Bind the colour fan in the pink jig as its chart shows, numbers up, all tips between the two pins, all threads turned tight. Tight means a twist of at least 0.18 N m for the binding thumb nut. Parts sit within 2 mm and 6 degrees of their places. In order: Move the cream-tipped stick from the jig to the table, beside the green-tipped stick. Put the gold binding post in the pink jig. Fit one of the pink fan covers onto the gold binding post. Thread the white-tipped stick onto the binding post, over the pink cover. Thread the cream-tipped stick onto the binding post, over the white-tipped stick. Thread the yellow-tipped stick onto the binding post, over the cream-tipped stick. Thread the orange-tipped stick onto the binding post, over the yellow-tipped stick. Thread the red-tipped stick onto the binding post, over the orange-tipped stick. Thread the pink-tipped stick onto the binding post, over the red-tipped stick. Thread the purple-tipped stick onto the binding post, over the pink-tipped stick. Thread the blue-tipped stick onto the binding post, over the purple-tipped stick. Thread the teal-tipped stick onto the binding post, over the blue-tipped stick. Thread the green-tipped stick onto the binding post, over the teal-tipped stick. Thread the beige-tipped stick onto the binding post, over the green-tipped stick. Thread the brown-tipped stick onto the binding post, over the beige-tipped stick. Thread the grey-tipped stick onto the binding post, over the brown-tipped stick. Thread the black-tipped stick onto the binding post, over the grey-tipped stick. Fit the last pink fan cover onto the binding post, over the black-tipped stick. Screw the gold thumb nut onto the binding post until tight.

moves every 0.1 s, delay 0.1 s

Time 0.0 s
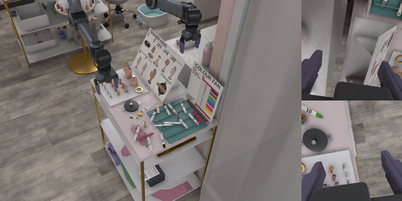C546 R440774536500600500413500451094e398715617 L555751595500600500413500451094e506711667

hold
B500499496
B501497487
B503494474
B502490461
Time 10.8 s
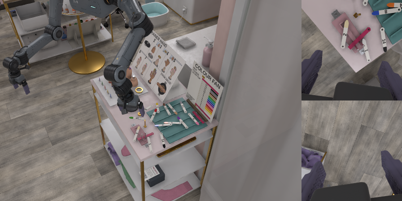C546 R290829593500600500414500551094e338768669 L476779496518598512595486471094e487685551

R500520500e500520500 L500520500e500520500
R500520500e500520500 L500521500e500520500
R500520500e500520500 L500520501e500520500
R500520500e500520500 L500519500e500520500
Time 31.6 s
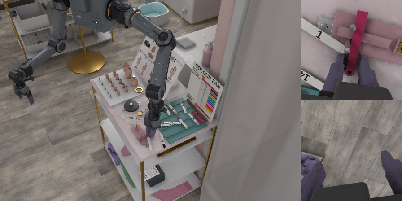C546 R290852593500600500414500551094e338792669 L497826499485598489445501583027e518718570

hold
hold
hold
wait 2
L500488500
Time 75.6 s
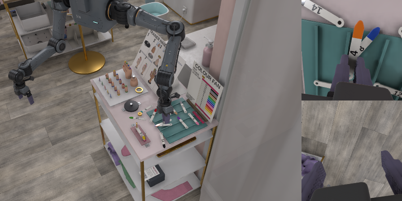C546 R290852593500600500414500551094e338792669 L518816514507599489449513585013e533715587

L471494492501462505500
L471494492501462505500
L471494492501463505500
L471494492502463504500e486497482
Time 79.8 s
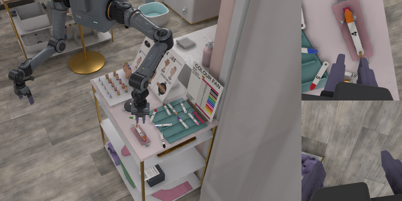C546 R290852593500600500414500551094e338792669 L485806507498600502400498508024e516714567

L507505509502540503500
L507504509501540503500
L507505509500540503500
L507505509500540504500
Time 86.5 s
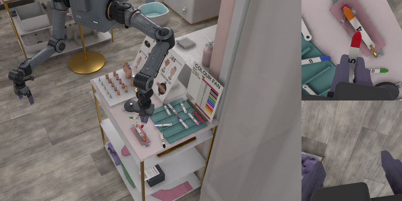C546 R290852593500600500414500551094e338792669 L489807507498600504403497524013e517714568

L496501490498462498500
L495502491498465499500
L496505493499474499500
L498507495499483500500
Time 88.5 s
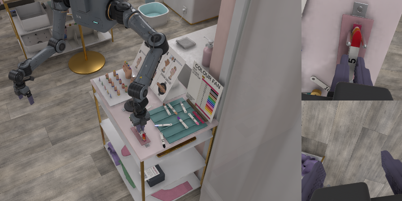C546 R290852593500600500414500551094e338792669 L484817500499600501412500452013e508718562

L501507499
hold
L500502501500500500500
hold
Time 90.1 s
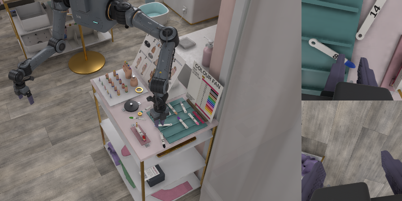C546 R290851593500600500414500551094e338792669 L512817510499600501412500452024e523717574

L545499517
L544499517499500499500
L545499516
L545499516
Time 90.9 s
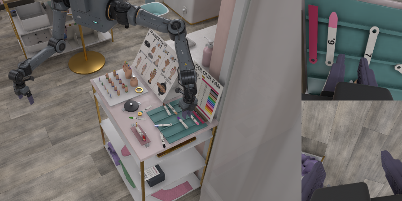C546 R290852593500600500414500551094e338792669 L552816525500600500412500452024e534715590

L520500508
L509500503
L503500501
hold
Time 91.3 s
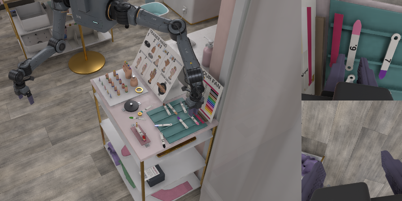C546 R290852593500600500414500551094e338792669 L559816528500600500412500452024e535716591

hold
L500507500
L500514499500499500500
L500515499
L500512499
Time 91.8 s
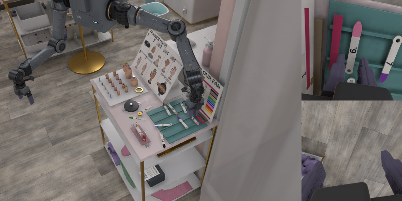C546 R290852593500600500414500551094e338792669 L559819528500600500412500452024e534716590

L501509499
L501506500
hold
hold
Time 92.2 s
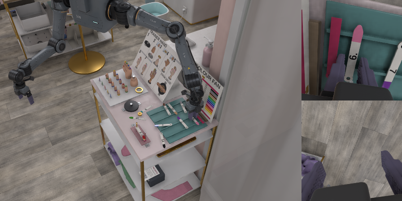C546 R290852593500600500414500551094e338792669 L559823528500600500412500452024e533717587

L500500499500500500476
hold
L500500500
hold
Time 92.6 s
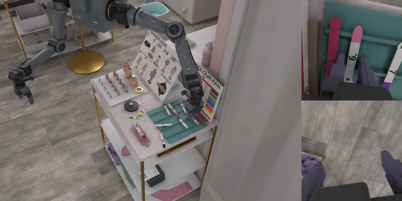C546 R290852593500600500414500551094e338792669 L559824528500600500412500452023e533717587

hold
hold
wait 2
L492493497
L482488494
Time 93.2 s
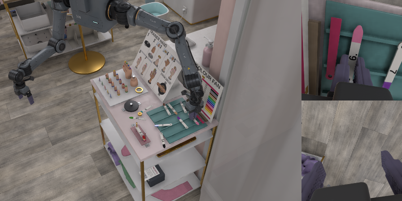C546 R290852593500600500414500551094e338792669 L559823528500600500413500452013e533717587

L471489491
L462492488
L458493487
L458493486
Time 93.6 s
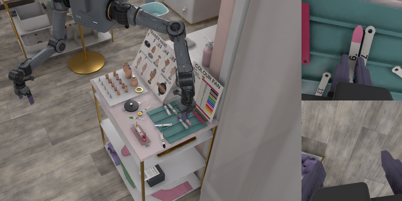C546 R290852593500600500414500551094e338792669 L545819523500600500412500452013e534716588

L458493486
L458494487
L458494487
L458493487
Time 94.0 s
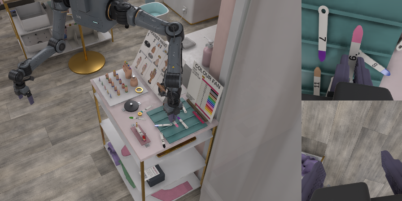C546 R290852593500600500414500551094e338792669 L526816517500600500412500452013e531716584

L458493486
L458493486
L458493486
L458493487e483498481
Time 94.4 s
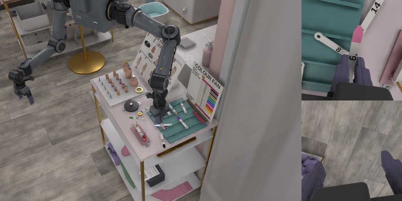C546 R290852593500600500414500551094e338792669 L507812510500600500412500452013e526716577

L459494487e481496480
L461494487
L468495489
L478496493
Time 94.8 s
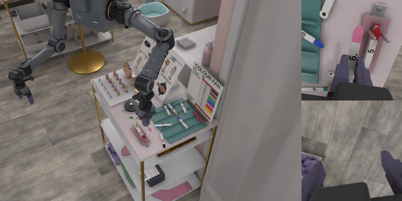C546 R290852593500600500414500551094e338792669 L490809504500600500412500452013e517715569

L488498497
hold
hold
hold
L495501496
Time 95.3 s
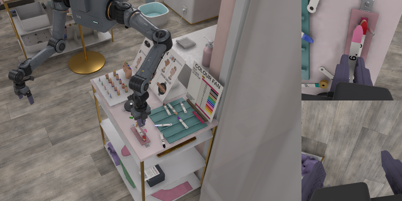C546 R290852593500600500414500551094e338792669 L485809503500600500413500452013e514715566

L490502493500501500500
L492502495
L498502499
L501504501
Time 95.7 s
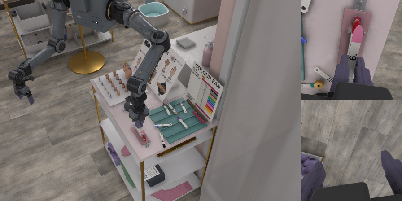C546 R290851593500600500414500551094e338792669 L482809501500600500412500452013e511715564

L501506500
L500509500
L500512500
L500513500
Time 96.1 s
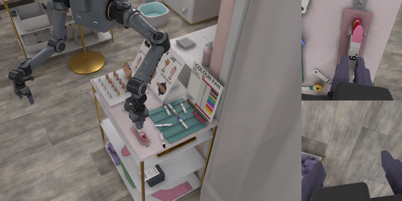C546 R290852593500600500414500551094e338792669 L483812501500600500412500452013e511716563

L500513500
L500513500
L500512500500500500511
L500507500
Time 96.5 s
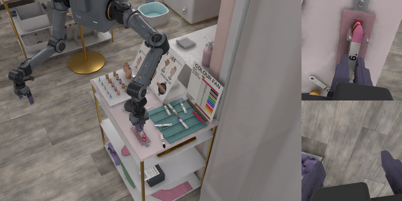C546 R290852593500600500414500551094e338792669 L483818501500600500412500452013e509718562

L500502500
hold
L500500500
hold
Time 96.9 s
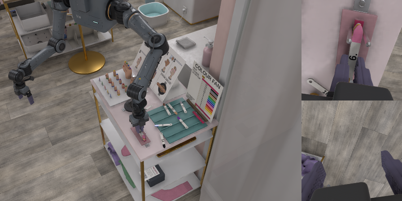C546 R290852593500600500414500551094e338792669 L483820501500600500412500452020e509719562

hold
hold
L504492501500506500500
L510484502500514500500
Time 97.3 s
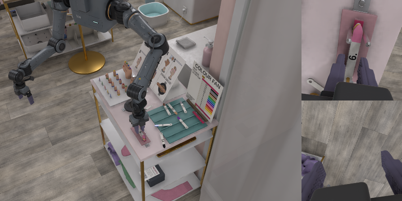C546 R290852593500600500414500551094e338792669 L483820502500600500411500454024e509719562

L519488503500525500500
L526496506500535500500e514493509
L528500507500540500500
L529500507500542500500
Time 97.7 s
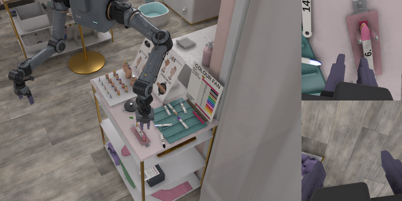C546 R290852593500600500414500551094e338792669 L492815504500600500400500495024e514716566

L530501507500542500500
L530501506500542500500
L529500506500541500500
L528500506500541500500
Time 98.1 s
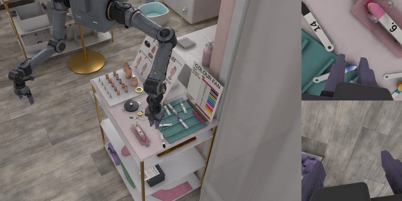C546 R290852593500600500414500551094e338792669 L505816506500600500418500557024e520716571

L529500507500542500500
L529500507500542500500
L530500507500542500500
L529501506500542500500
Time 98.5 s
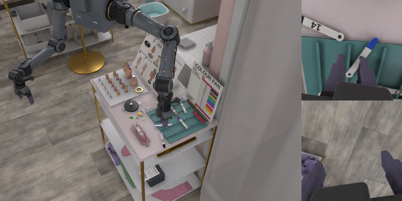C546 R290852593500600500414500551094e338792669 L518816510499600500468500595024e524716576

L529501506500542499500
L529500507500542499500
L530500507500542500500
L529500506500541500500
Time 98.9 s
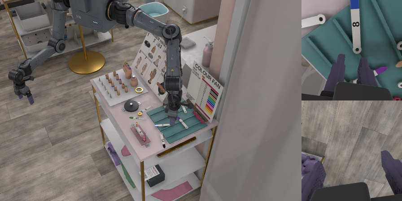C546 R290851593500600500414500551094e338792669 L531816513500600500532500595024e527716579

L528500506500540500500
L526500506500538500500
L520501505500529500500
L513501503499520500500
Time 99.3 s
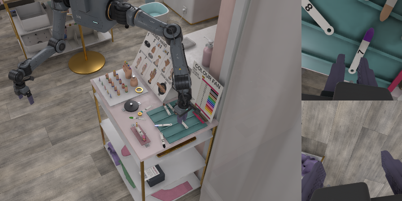C546 R290852593500600500414500551094e338792669 L543816516500600501579500561024e529716581

L507500501499511500500
L502500500500503500500
hold
hold
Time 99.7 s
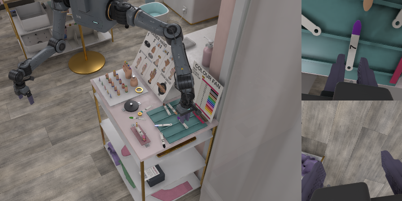C546 R290852593500600500414500551094e338792669 L546816516500600500587500550024e529717582

L500507501
L500514501
L499515502
L499512501
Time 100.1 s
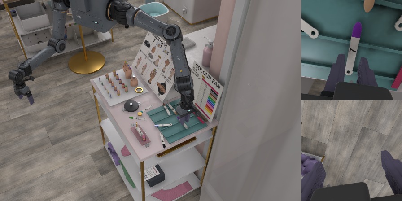C546 R290852593500600500414500551094e338792669 L546820516500600500587500550024e528717581

L500508501
L500505500
L500503500
hold
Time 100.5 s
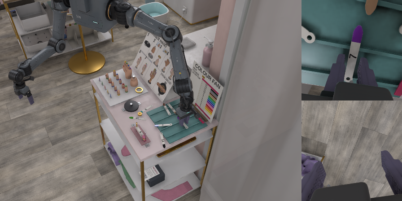C546 R290852593500600500414500551094e338792669 L545824517500600500587500550024e528718580

hold
L500500500500500500476
hold
hold
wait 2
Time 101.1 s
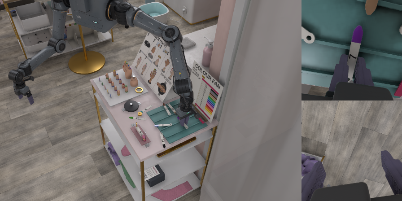C546 R290852593500600500414500551094e338792669 L545824517500600500587500550013e527718580

hold
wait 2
L495493499500492500500
L489488497500483500500
L482489496500473500500
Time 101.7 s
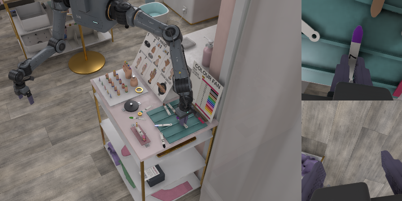C546 R290852593500600500414500551094e338792669 L544822516500600500582500558013e528718580

L476492495500464500500
L472494494500460500500
L472494494500459500500
L472494494500459500500
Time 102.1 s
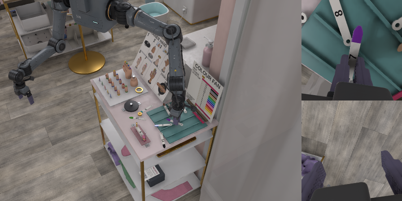C546 R290852593500600500414500551094e338792669 L533818514500600500539500592013e528717581

L472494494501458500500
L472493494501458501500
L473493494500458500500
L472494494500458500500
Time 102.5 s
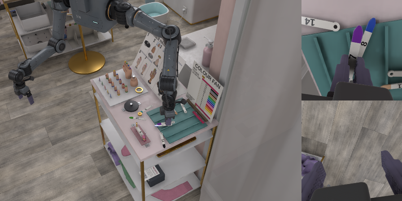C546 R290851593500600500414500551094e338792669 L521815511500600500476500597013e526716578

L472494494500459500500
L472494494500459500500
L472494494500458500500e492497491
L473493494500458500500e491496490
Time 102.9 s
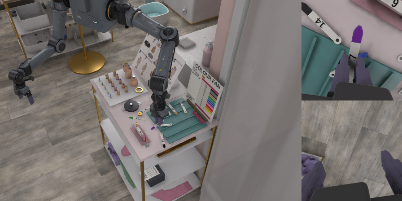C546 R290852593500600500414500551094e338792669 L508812508500600500423500563013e524717575

L472493493500458501500
L473494494500459500500
L473494494500459500500
L473494494500459500500
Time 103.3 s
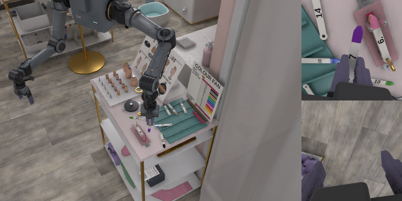C546 R290852593500600500414500551094e338792669 L496809505500600500400500504013e519716571

L475495495500463500500
L481499496500472500500
L489504498500482500500
L495504499500491501500
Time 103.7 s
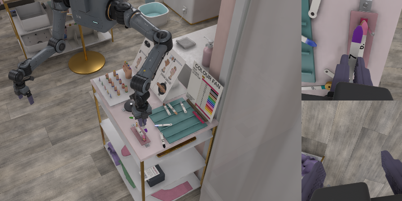C546 R290851593500600500414500551094e338792669 L486808503500600500410501456013e515717566

hold
hold
L495501497
L490502494
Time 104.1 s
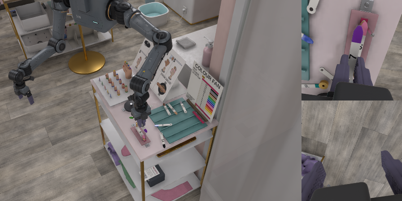C546 R290852593500600500414500551094e338792669 L485809503500600500412500452013e514717566

L492502495
L497503498
L501504500
L501506501
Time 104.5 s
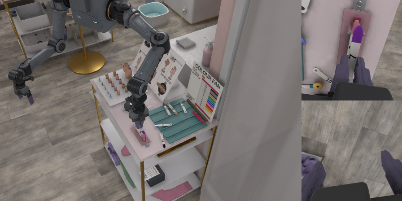C546 R290852593500600500414500551094e338792669 L483810501500600500412500452013e511718564

L500509500e498500498
L499511500e497500498
L499511500
L500514501499500499500
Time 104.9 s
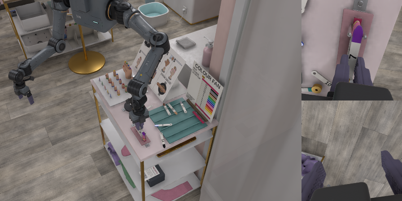C546 R290851593500600500414500551094e338792669 L483813501499600501412500452013e510718563

L500518501
L500519502499500499511
L500508500
hold
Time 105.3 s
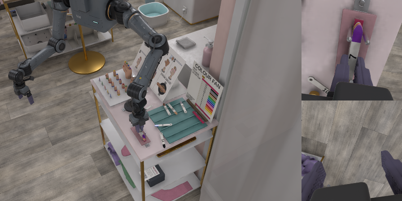C546 R290851593500600500414500551094e338792669 L483819501500600500412500452013e509720563

hold
hold
L499499501500500500500
L500499500
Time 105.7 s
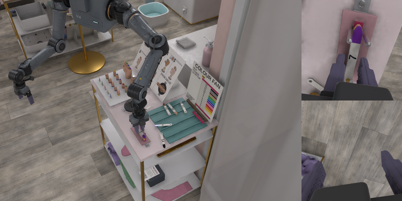C546 R290852593500600500414500551094e338792669 L483820501500600500412500452024e509720563

hold
hold
hold
L503491501500506500500
L508485503499514500500
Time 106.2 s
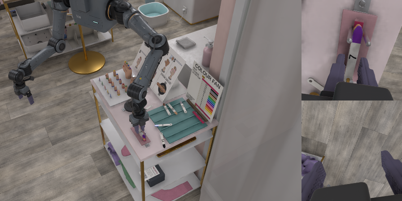C546 R290851593500600500414500551094e338792669 L483819501500600500412500452024e509720563

L516489506498524499500
L522497509498534498500
L524501510498538497500
L524502510498539497500
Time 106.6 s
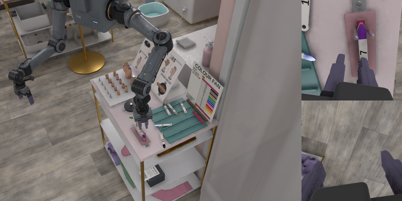C546 R290852593500600500414500551094e338792669 L489815504501600497401501486024e516718567

L524502510498540496500
L525501510499540496500
L525501510499540496500
L524502509499540495500
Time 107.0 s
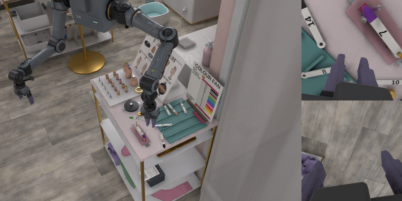C546 R290852593500600500414500551094e338792669 L500816508504600493411507545024e523717575

L524502510499539494500
L524501510499539494500
L524501509500538494500
L522501509500535494500
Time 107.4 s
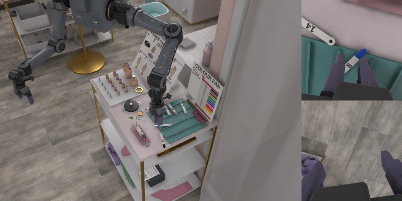C546 R290851593500600500414500551094e338792669 L511816513506599488454513588024e530716583

L517501507500528496500
L511501505500519497500e505501510
L505500502500510498500e502502506
Le500501502
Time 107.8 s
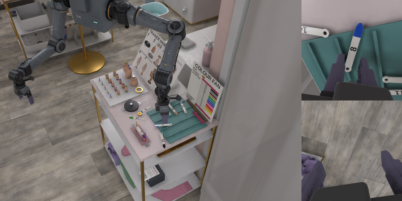C546 R290852593500600500414500551094e338792669 L518817516508599485496515599024e534715588

hold
hold
L500507498501500500500
L500514496502501499500
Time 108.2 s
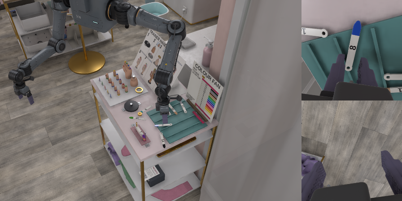C546 R290852593500600500414500551094e338792669 L519817516508599485499515599024e534715589

L500515497502500499500
L500512498501500500500
L501509500
L501506500
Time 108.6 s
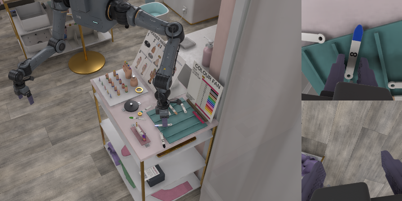C546 R290851593500600500414500551094e338792669 L519823515508599488500512599024e531716584

hold
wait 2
L500500499500500500476
hold
hold
